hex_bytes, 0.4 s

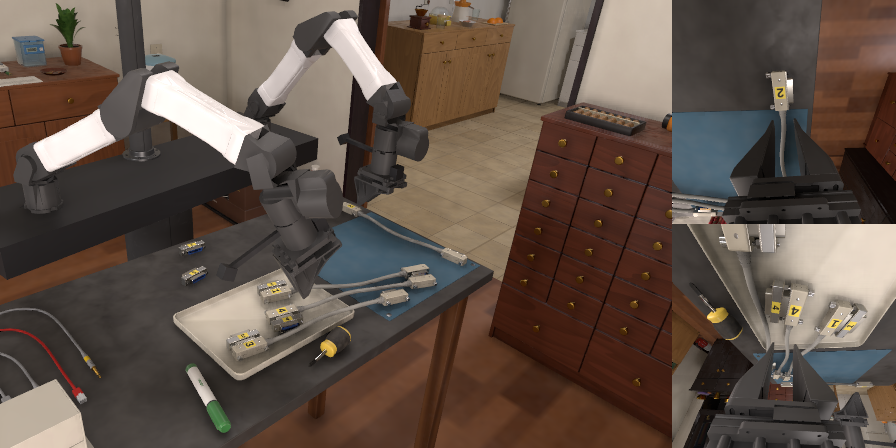R -21 552 805, 40 89 22, -50 1 87, 26. L 111 569 1228, -1 100 0, 66 1 75, 26. Camera 617, 4 46 89, 100 -8 0

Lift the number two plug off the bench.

800800800800800800A7A7C37FD8C27FF7C6816A6D
